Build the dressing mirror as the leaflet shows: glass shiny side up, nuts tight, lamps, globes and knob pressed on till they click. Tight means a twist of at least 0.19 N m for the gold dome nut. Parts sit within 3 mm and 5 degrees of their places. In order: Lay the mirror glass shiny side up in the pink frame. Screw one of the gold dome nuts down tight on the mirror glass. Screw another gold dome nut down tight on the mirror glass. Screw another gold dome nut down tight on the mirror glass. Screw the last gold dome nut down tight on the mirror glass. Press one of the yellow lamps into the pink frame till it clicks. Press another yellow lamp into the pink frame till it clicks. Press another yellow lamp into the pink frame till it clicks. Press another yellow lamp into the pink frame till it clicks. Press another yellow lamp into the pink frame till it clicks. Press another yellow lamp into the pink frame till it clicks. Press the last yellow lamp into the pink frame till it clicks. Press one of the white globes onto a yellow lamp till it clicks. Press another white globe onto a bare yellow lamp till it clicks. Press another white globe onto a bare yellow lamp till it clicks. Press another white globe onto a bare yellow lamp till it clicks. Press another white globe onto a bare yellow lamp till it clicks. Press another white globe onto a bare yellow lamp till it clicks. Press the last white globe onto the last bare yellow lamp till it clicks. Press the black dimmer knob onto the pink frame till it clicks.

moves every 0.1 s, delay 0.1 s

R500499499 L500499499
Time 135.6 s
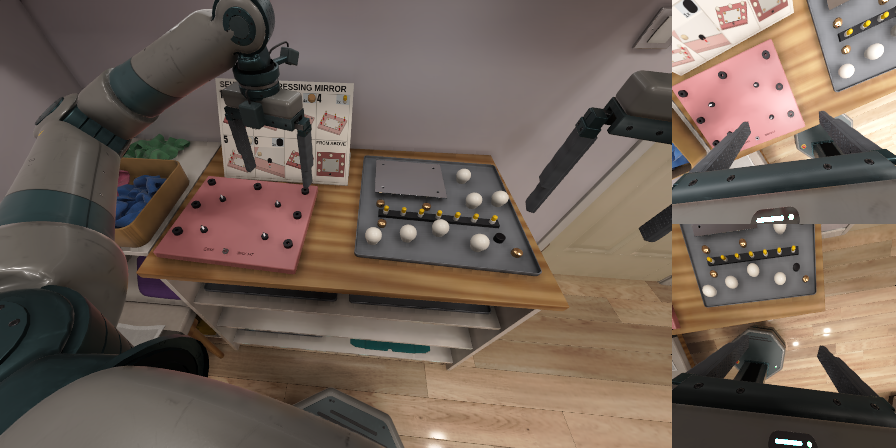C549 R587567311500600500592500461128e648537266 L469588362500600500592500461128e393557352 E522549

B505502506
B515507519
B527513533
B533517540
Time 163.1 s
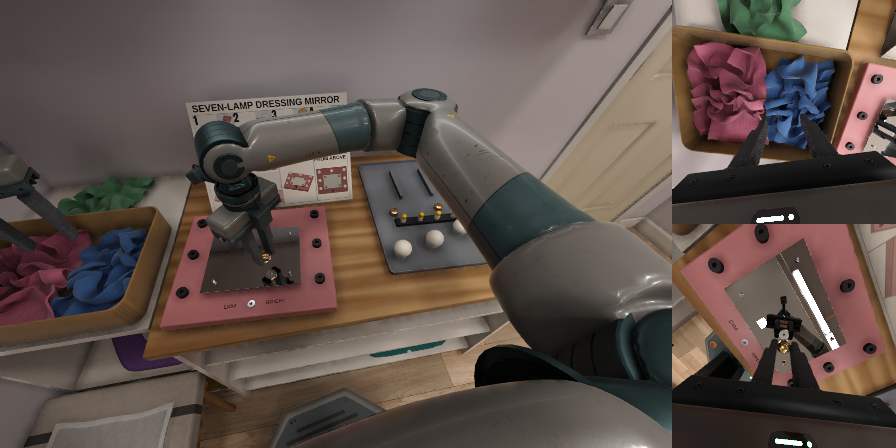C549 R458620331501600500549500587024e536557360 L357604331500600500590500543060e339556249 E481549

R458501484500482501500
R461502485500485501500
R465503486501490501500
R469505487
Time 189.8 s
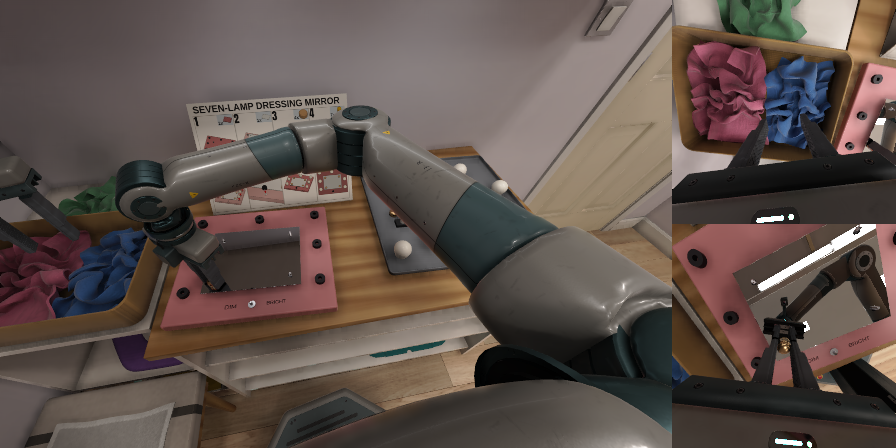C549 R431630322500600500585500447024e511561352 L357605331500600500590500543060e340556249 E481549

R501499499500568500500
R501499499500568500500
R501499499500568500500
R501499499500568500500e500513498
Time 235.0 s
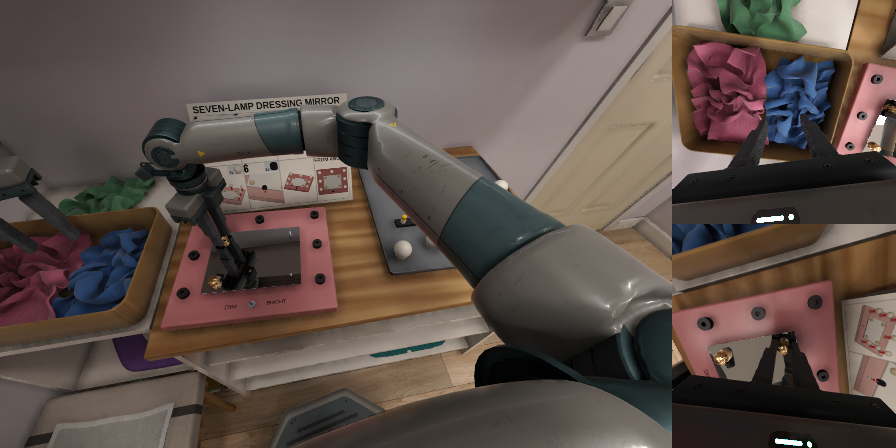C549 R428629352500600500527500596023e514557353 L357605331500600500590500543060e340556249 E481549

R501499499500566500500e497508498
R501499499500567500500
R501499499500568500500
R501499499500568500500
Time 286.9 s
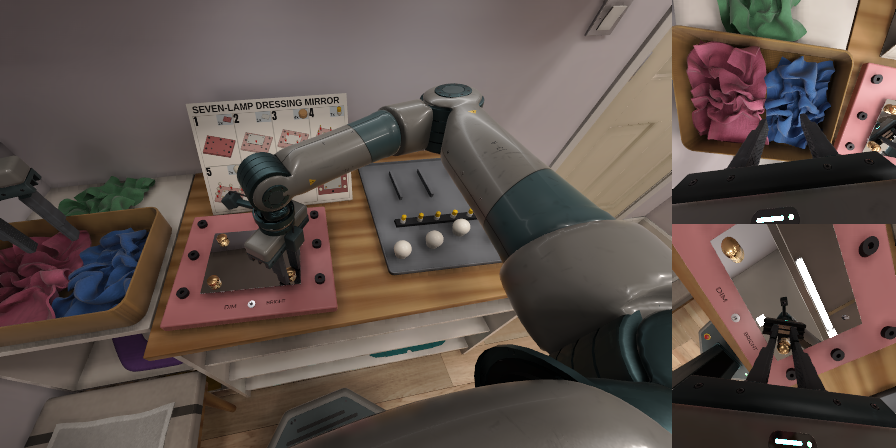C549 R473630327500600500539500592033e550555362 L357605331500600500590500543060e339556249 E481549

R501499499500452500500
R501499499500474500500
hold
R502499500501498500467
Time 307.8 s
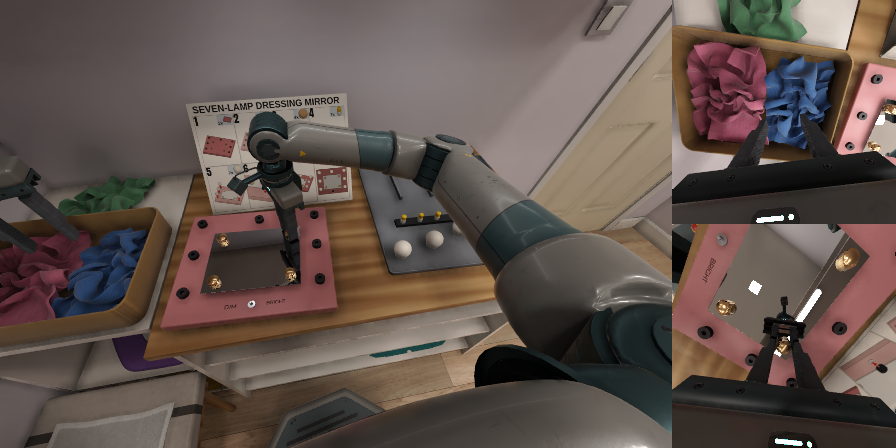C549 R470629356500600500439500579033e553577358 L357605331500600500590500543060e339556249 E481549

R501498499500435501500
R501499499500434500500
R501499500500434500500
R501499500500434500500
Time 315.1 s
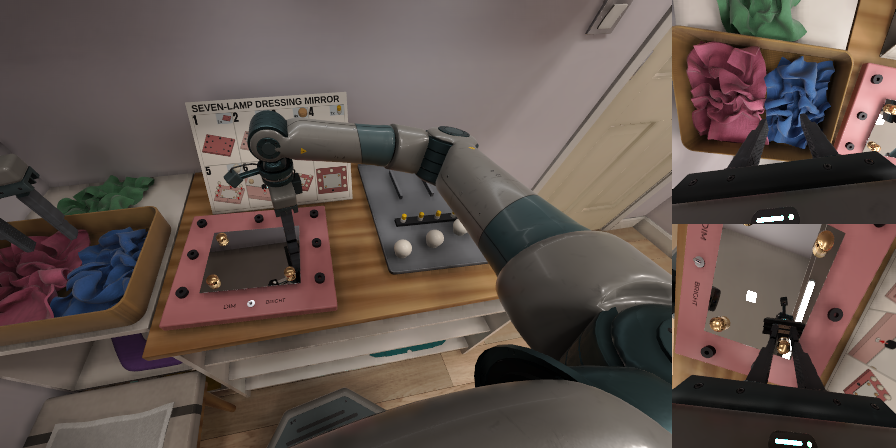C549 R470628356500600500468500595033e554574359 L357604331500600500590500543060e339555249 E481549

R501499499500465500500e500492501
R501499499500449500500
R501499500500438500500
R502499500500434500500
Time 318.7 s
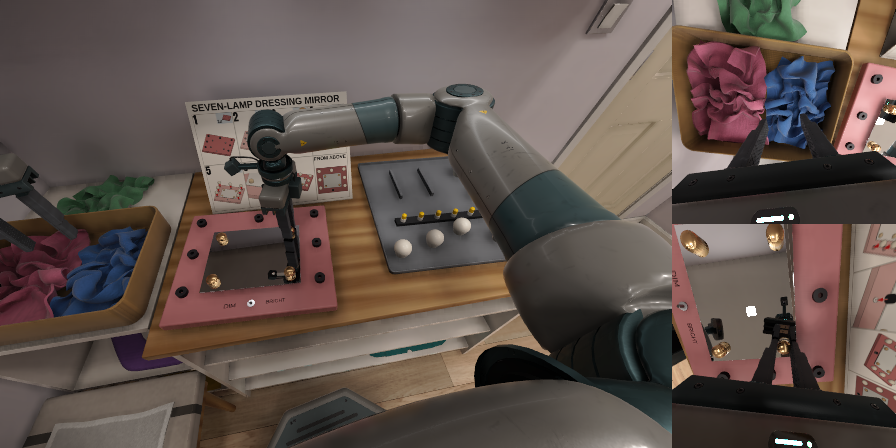C549 R470628356500600500511500599024e555556362 L357603331500600500590500543060e339555250 E481549

R501499500500523500500
R501499500500545500500
R501499500500560500500
R501499499500566500500
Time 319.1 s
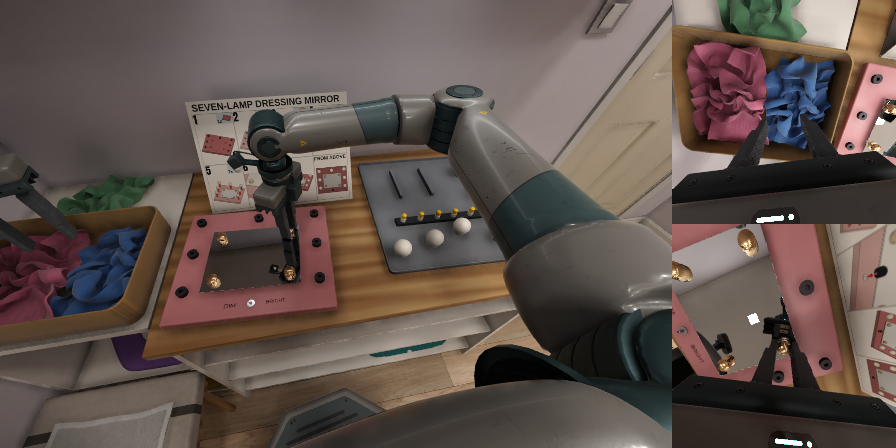C549 R470628356500600500543500590024e555556362 L357603331500600500590500543060e339555250 E481549

R501499499500568500500
R501499499500568500500
R501499499500568500500
R501499499500568500500
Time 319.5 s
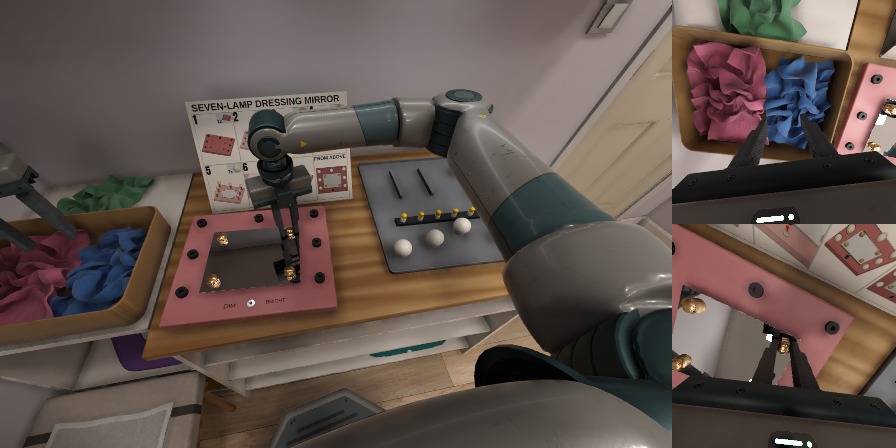C549 R470628356500600500595500530024e555558361 L357603331500600500590500543060e339555249 E481549

R501499499500568500500
R501499499500568500500
R501499499500568500500
R501499499500568500500
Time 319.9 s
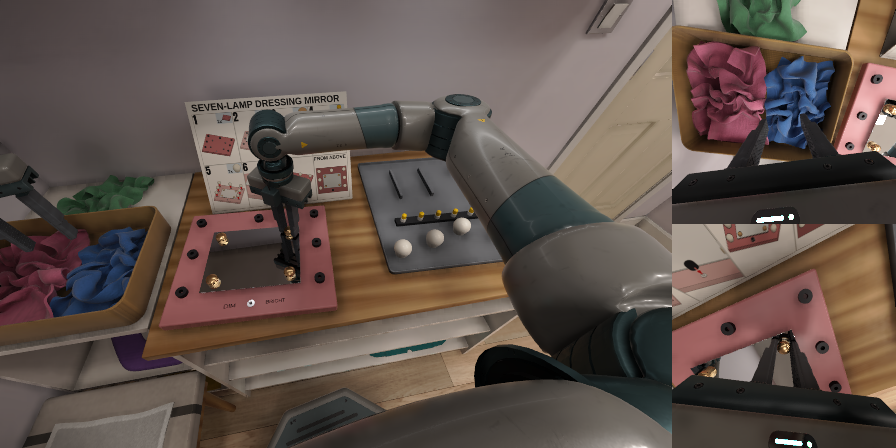C549 R470628356500600500587500450024e555560361 L357603330500600500590500543060e339555249 E481549

R501499499500568500500
R501499499500568500500
R501499499500569500500
R501499499500569500500
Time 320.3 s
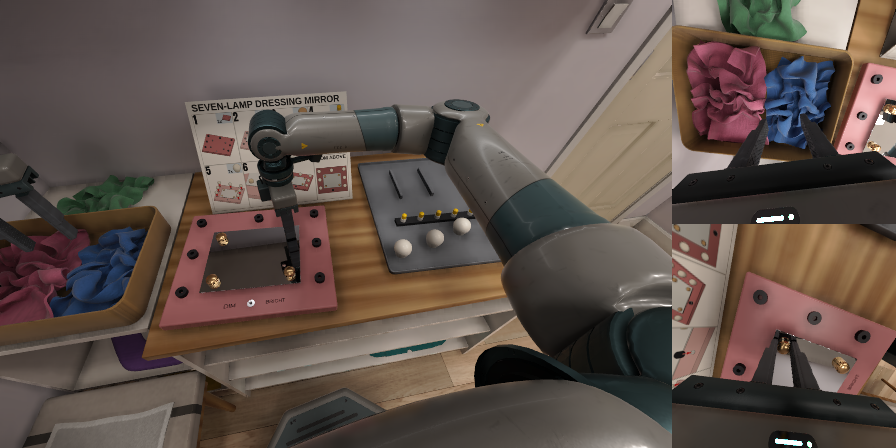C549 R470628356500600500521500402024e555562361 L357603330500600500590500543060e339555249 E481549

R501499500500568500500
R500499500500568500500
R501499500500568500500
R501499500500568500500
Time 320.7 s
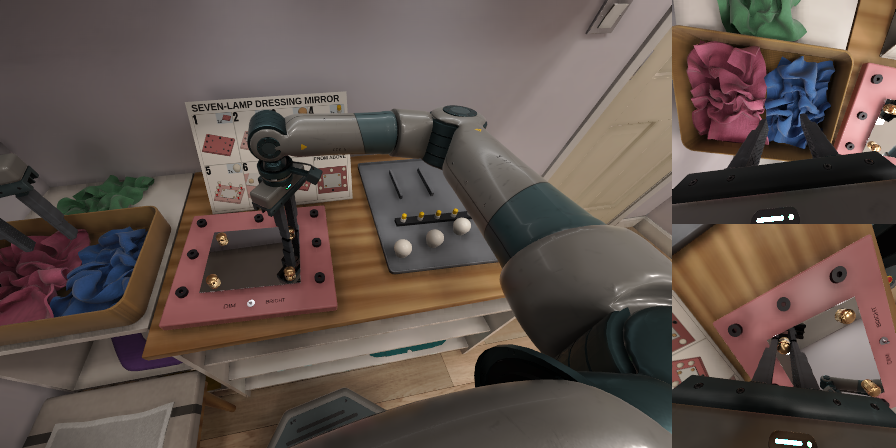C549 R470628356500600500442500418024e555564361 L357603331500600500590500543060e339555249 E481549

R501499500500568500500
R501499500500569500500
R501499500501569500500
R501499500501569500500
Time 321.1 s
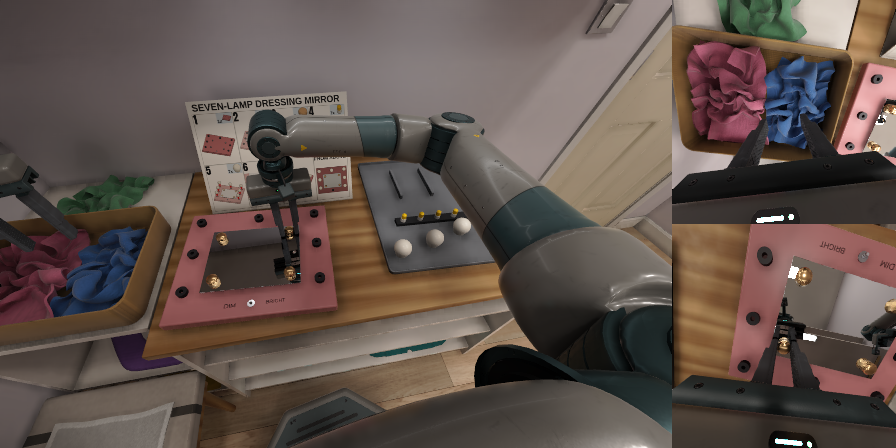C549 R470628356500600500401500488024e555567360 L357603331500600500590500543060e339555250 E481549

R501499500501568500500e498506498
R501499500500568500500
R501499500500568500500
R501499500500564500500
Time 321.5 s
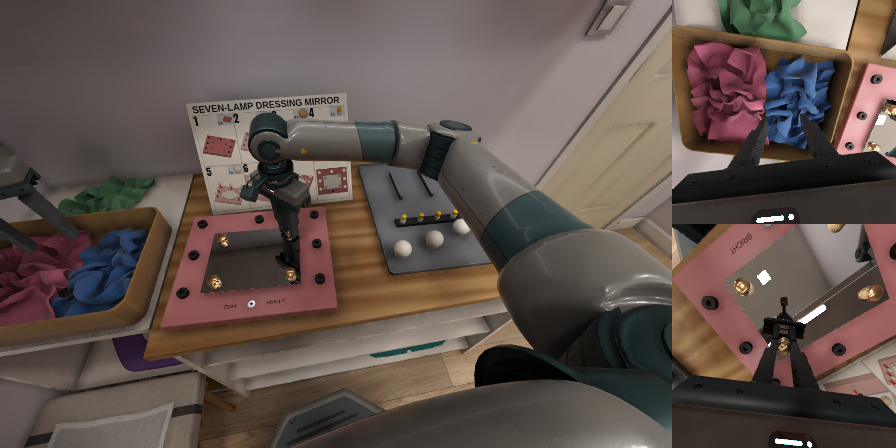C549 R470630356500600500424500565024e555571360 L357605331500600500590500543060e339556249 E481549

R501499500500545500500
R501499500500523500500
R501499500500508500500
hold
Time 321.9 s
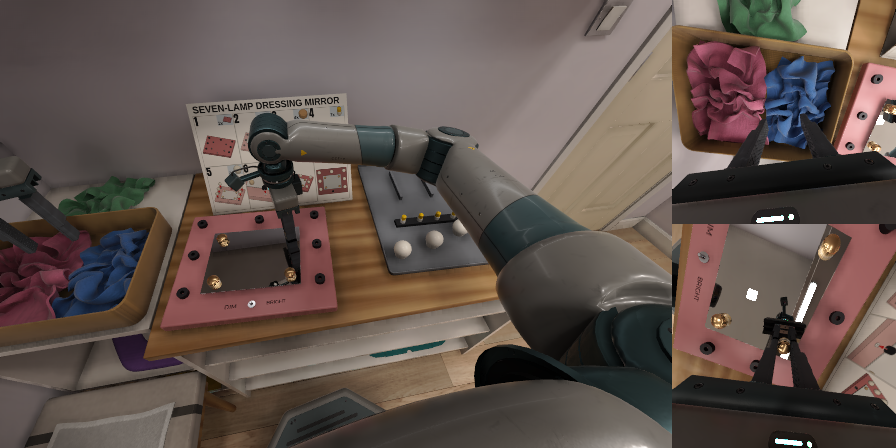C549 R470630356500600500465500594024e554574359 L357605331500600500590500543060e339556249 E481549

hold
R501499500500500500515
R501499500500499500509
hold
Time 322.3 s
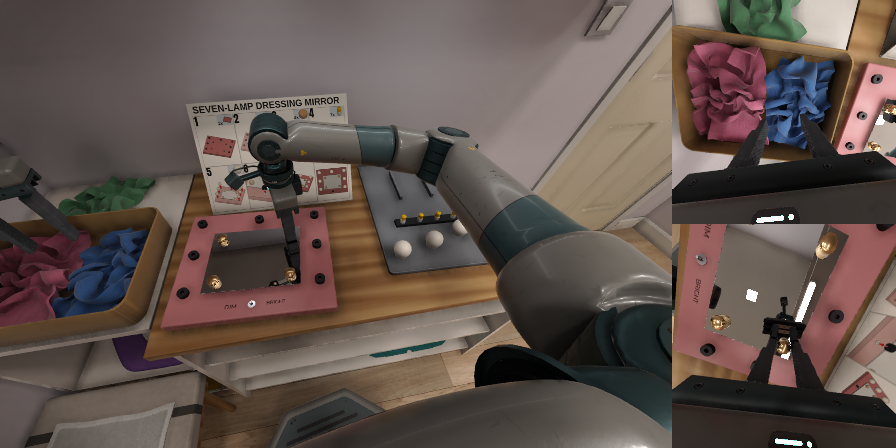C549 R470630357500600500466500594039e554574359 L357605331500600500590500543060e339556249 E481549

hold
R501500499500499500500
R501499499500492500500
R501499499500482500500
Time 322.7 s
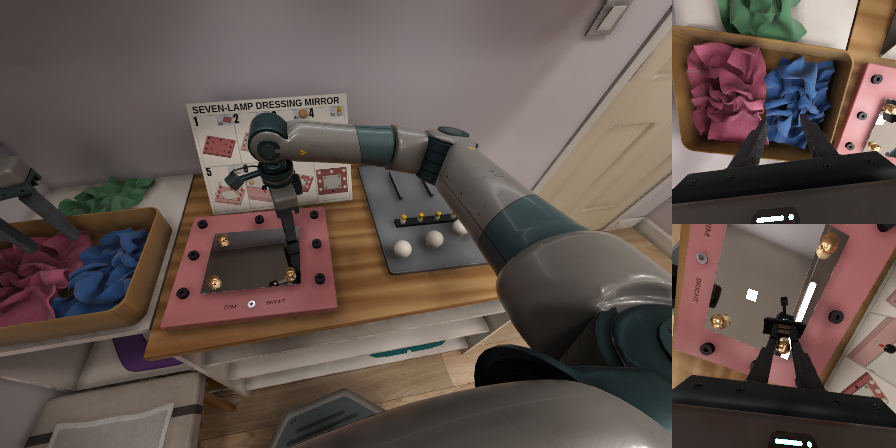C549 R470630356500600500464500593033e554574359 L357605331500600500590500543060e339556249 E481549

R501499499500465500500
R502499499500449500500
R502499499500439501500
R502499499500435501500
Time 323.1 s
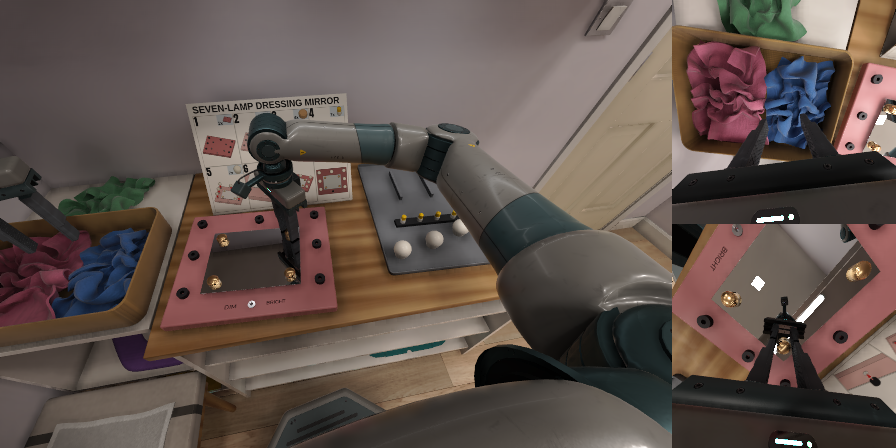C549 R470630356500600500427500568033e554572359 L357605331500600500590500543060e339556249 E481549

R501499500500434500500
R501499500500433500500
R501499500500433500500
R501499499500433501500
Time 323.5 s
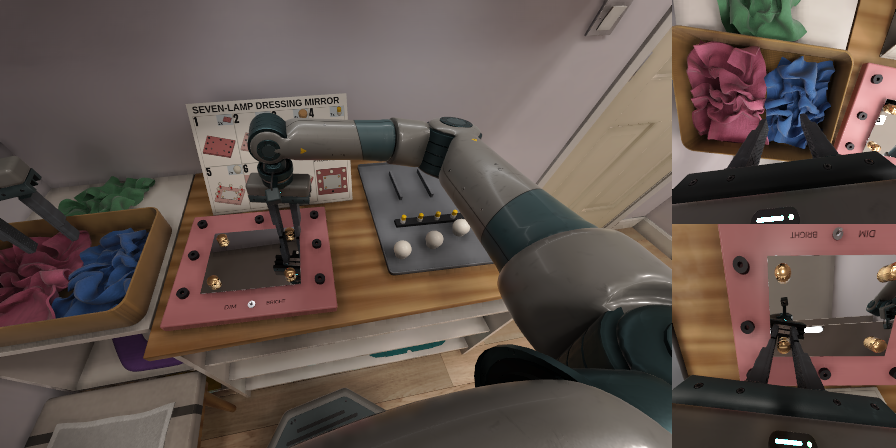C549 R470630356501600500400500494033e554569360 L357605331500600500590500543060e339556249 E481549

R501499499500434501500e502489502
R501499499500434500500
R501499500500434500500
R501499499500433500500
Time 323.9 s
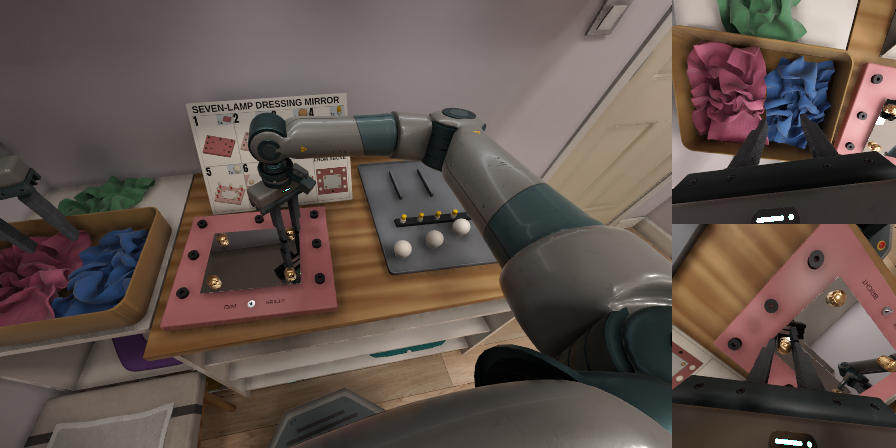C549 R470629356500600500435500424033e555566361 L357604331500600500590500543060e339556249 E481549

R501499499500433500500
R501499499500433501500
R501499500500434501500
R502499500500434500500
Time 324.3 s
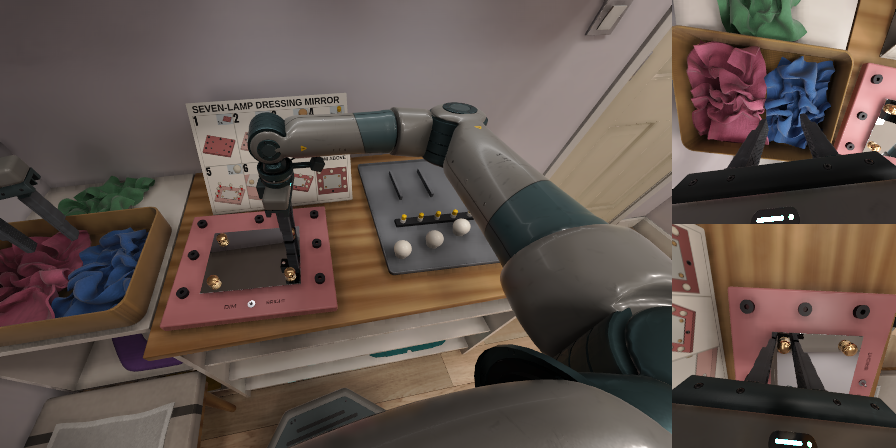C549 R470629356500600500511500401033e555563361 L357604331500600500590500543060e339556249 E481549

R502499499500434500500
R501499499500433500500
R501499499500433500500
R501499500500434500500
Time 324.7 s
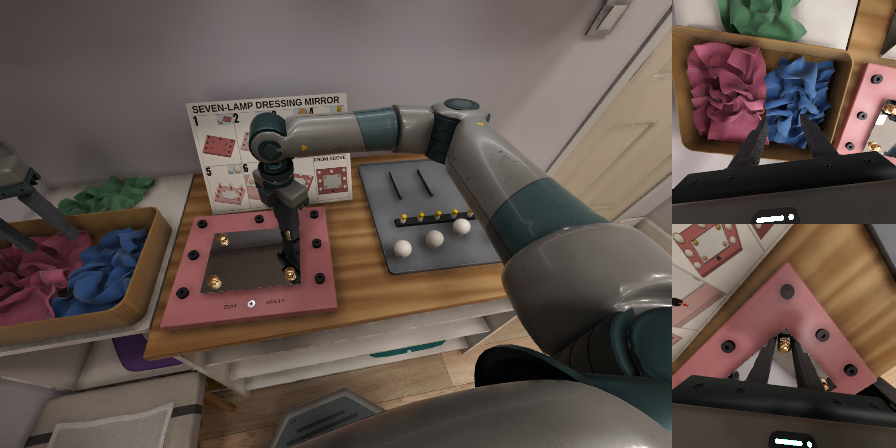C549 R470629356500600500580500440033e555562361 L357604331500600500590500543060e339556249 E481549

R501499499500434500500
R501499499500434500500
R501499499500433500500
R501499499500433500500e497494500
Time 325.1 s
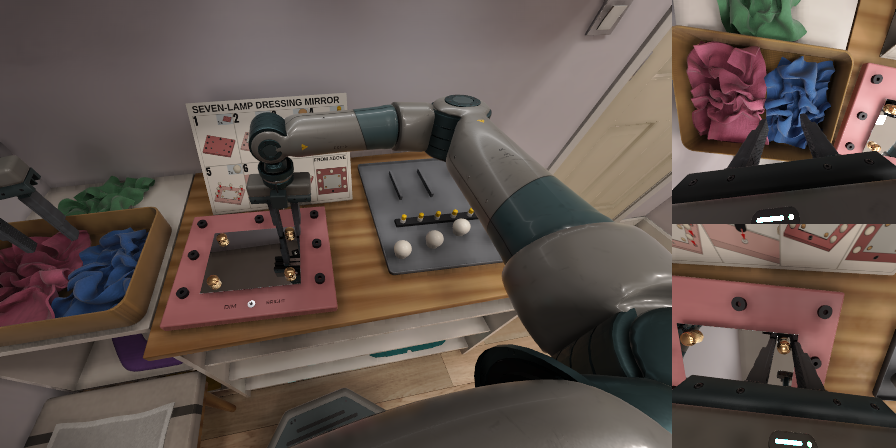C549 R470629356500600500599500516033e555560361 L357604331500600500590500543060e339556249 E481549

R501499499500433500500
R501499500500434500500
R501500500500434500500
R501499500500437500500
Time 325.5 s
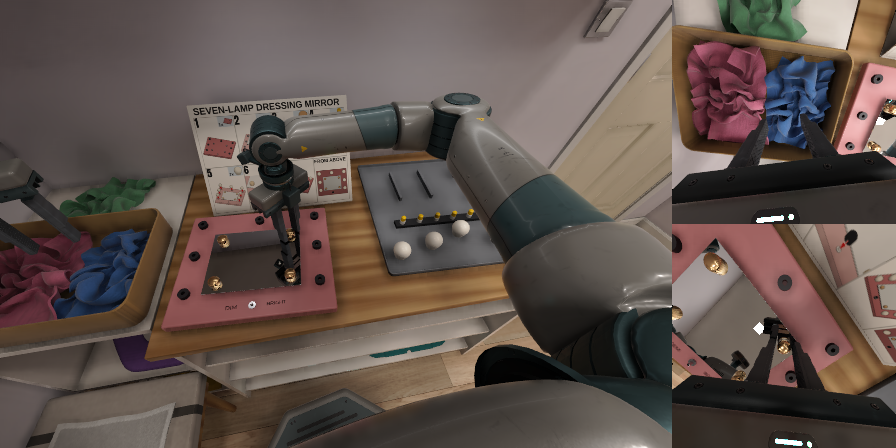C549 R470631356500600500556500583033e555559361 L357606331500600500590500543060e339556249 E481549

R501499499501456500500
R501499499501477500500
hold
R501499500500499500467
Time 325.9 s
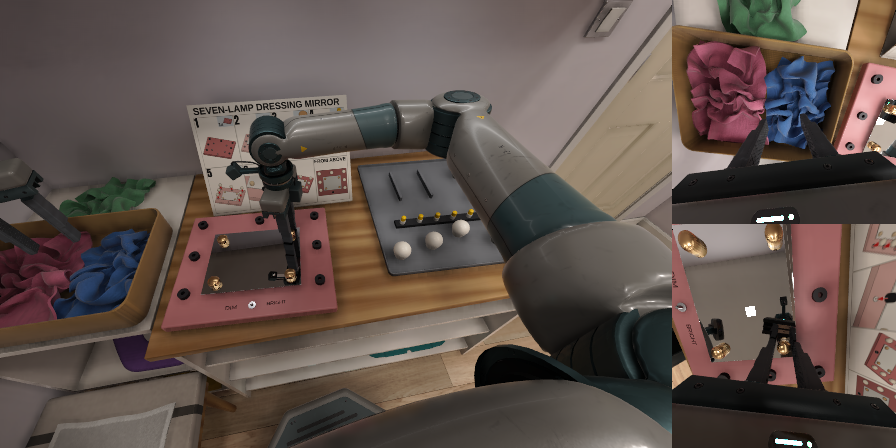C549 R470631356500600500511500599033e555558361 L357606331500600500590500543060e339556249 E481549

hold
hold
hold
R502499500500504500500
R502499500500523501500
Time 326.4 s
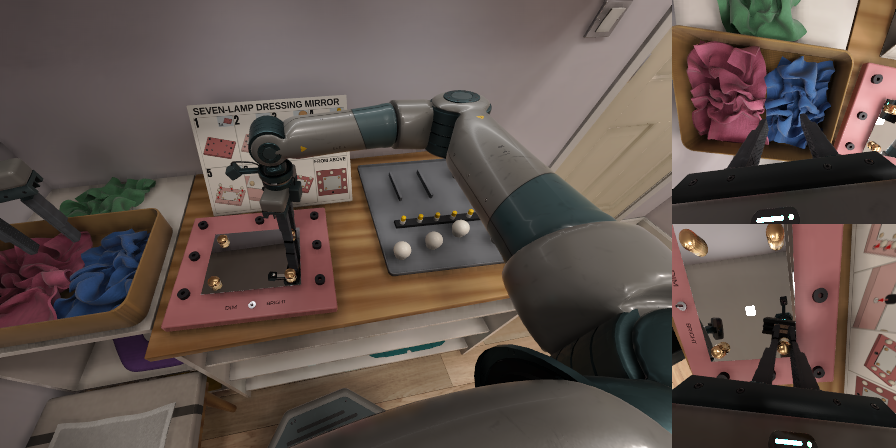C549 R470631356500600500511500599023e555558361 L357606331500600500590500543060e339556249 E481549

R502499500500545501500
R501499500500561500500
R501499499500567500500e498504500
R501499499500568500500
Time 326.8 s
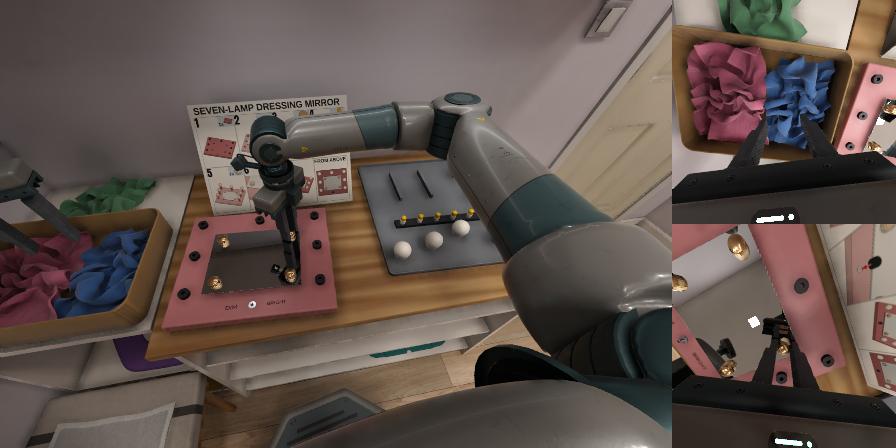C549 R470631356500600500551500586023e555559361 L357606331500600500590500543060e339556249 E481549

R501499499500568500500
R501499499500568500500
R501499499500568500500
R501499499500568500500
